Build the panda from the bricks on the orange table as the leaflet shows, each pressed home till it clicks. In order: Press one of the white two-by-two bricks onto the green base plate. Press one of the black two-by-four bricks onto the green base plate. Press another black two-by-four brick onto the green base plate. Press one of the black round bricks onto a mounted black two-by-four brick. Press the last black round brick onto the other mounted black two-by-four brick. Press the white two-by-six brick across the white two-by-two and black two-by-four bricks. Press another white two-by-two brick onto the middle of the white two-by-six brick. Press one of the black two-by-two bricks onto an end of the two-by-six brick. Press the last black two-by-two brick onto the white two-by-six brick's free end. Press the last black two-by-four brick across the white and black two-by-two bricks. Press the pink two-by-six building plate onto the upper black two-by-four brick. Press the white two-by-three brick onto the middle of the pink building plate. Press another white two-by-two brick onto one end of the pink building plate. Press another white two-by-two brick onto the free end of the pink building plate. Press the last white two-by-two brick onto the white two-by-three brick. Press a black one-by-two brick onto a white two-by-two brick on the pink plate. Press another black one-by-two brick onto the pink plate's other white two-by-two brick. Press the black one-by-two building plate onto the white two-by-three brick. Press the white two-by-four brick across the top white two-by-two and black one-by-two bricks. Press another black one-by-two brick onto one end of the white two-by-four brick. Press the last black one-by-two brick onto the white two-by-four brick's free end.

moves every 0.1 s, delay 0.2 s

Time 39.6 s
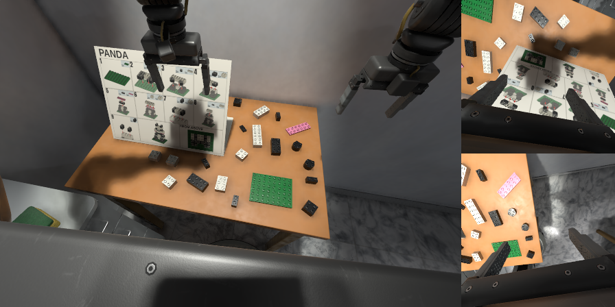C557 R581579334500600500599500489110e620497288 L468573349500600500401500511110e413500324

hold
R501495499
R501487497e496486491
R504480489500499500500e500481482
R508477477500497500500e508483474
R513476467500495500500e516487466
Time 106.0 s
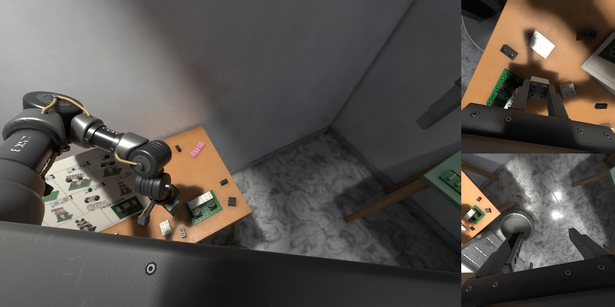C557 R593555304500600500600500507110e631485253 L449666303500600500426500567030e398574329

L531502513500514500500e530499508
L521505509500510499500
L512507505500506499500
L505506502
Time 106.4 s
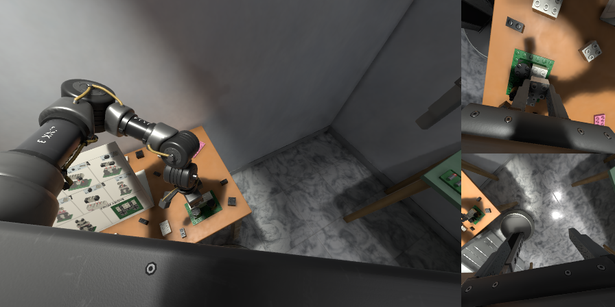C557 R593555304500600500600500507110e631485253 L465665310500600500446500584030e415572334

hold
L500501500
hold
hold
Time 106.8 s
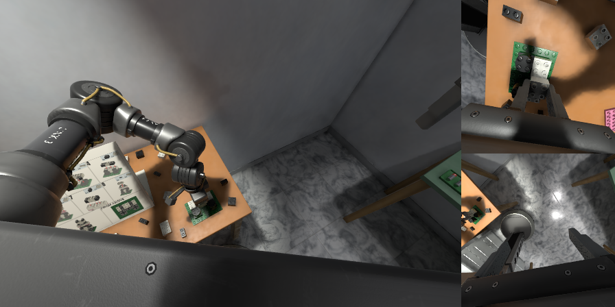C557 R593555304500600500600500507110e631485253 L468668311500600500450500587030e417574334

hold
L500502499
L500503499
L501503498
L502501498
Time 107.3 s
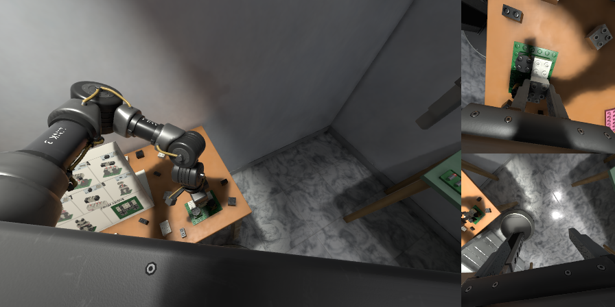C557 R593555304500600500600500507110e631485253 L468668311500600500450500587030e417574334

L500501499
L498500500
L499500501
L502501501
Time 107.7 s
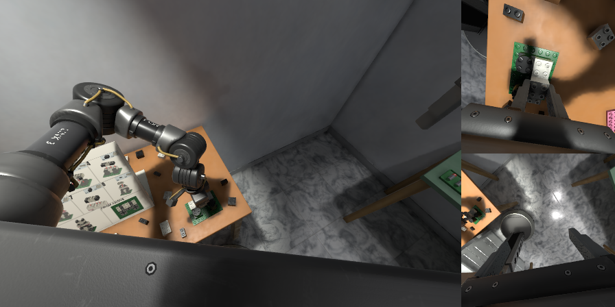C557 R593555304500600500600500507110e631485253 L468669310500600500450500587030e417575334

L501505500
L499510500
L499510499
hold
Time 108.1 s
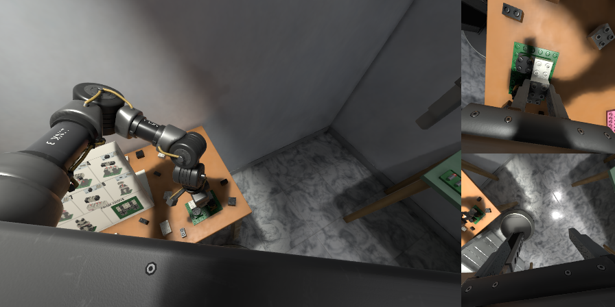C557 R593555304500600500600500507110e631485254 L469669311500600500450500587030e418575334

hold
hold
L499504499
L499501499500500501510
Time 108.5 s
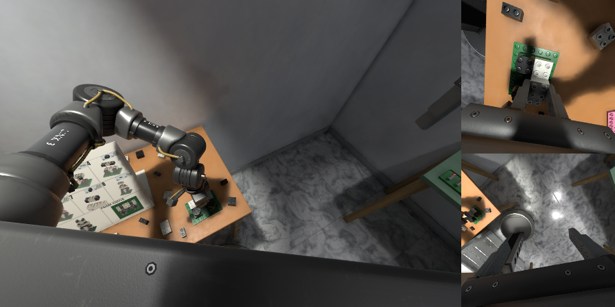C557 R593555304500600500600500507110e631485254 L469670311501600500450500587030e418576334

L499500499
hold
hold
L500498500
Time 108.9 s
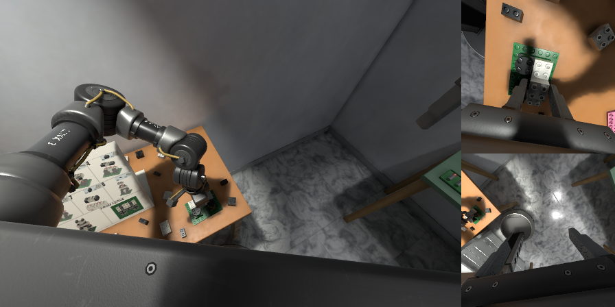C557 R593555304500600500600500507110e631485253 L468669310500600500450500587040e418576334

L500491500
L500482501
L504473501e506475508
L510470501500501500500e518465511
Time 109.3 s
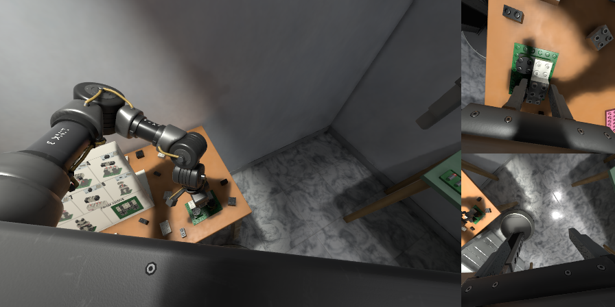C557 R593555304500600500600500507110e631485253 L468667310500600500450500587040e419575334

L527479501500508500500e535472510
L543490502500517500500e547486506
L553498502500523500500e553496502
L554503503500524500500e552499499
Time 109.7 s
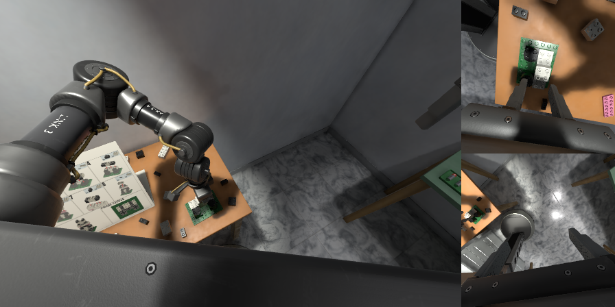C557 R593555304500600500600500507110e631485254 L475658311500600500456500590040e425564338

L546512502500523500500
L537521502500521500500
L523527501500519500500
L513528501500515499500e510523493
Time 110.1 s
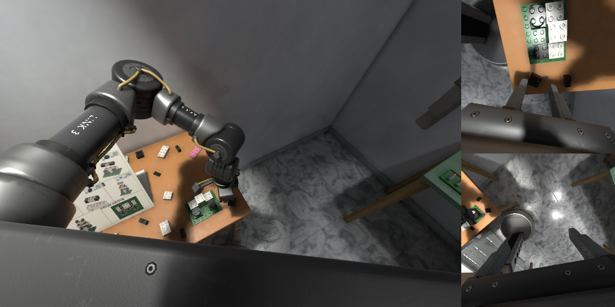C557 R593555304500600500600500507110e631485253 L494661312500600500487500599040e445564337

L505525501500511499500e502522494
L501520501500507500500
L500511500
hold
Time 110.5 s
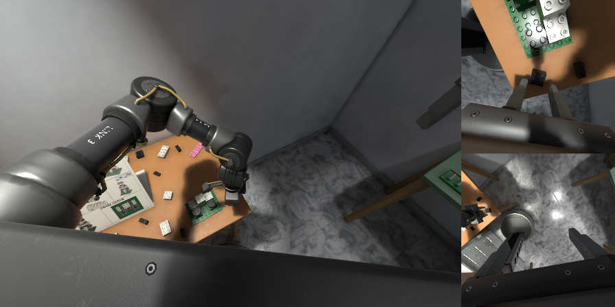C557 R593555304500600500600500507110e631485253 L500671312500600500506500600040e451572335

hold
hold
hold
L498507500501500499500
L498514499
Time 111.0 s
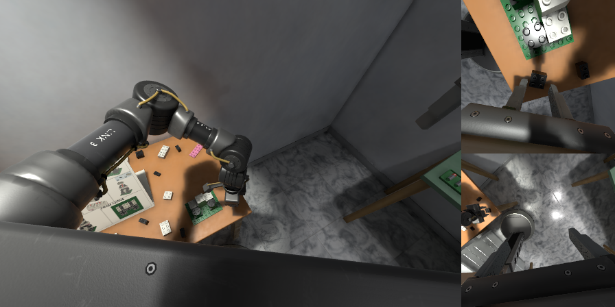C557 R593555304500600500600500507110e631485253 L500673312500600500508500600040e451574334

L498518499
L500515499
L500511500
L500507500
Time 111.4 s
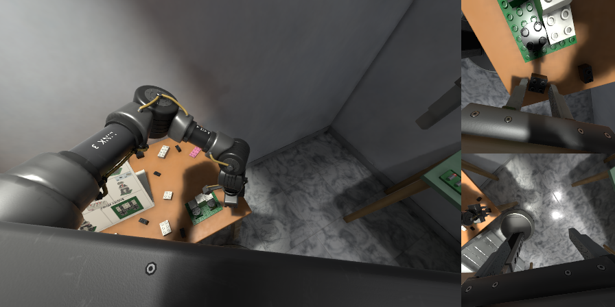C557 R593555304500600500600500507110e631485253 L499677312500600501508499600040e451577333

hold
hold
hold
L500500500500500500460
